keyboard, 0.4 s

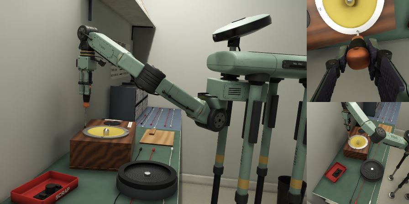R -289 144 1153, 0 100 0, -24 0 -97, 31. Base. Camera 462, 1 15 99, 100 -7 0

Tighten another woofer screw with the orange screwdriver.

> d1 r7 w1 q17 x31
